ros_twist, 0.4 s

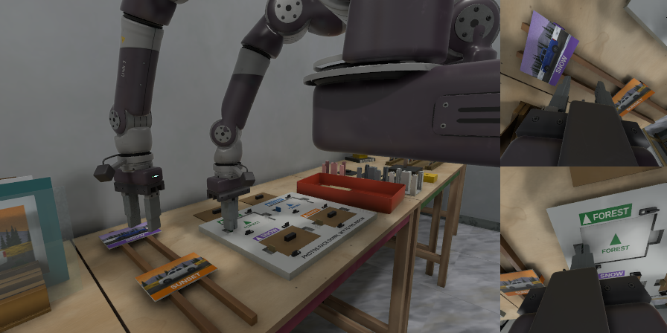R 418 97 32, 0 0 -100, 0 -100 0, 1. L 495 276 69, -1 0 -100, -93 -36 1, 48. Base. Camera -60 475 300, 71 -67 -20, -69 -72 -3

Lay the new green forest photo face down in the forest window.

right_twist: {linear: {x: 0.000, y: -0.002, z: 0.008}, angular: {x: -0.01, y: 0.01, z: 0.00}}
right_gripper: {position: 0.036}
left_twist: {linear: {x: 0.000, y: 0.001, z: 0.000}, angular: {x: 0.01, y: 0.01, z: 0.36}}
left_gripper: {position: 0.048}
cmd_vel: {linear: {x: 0.000, y: 0.000}, angular: {z: 0.000}}
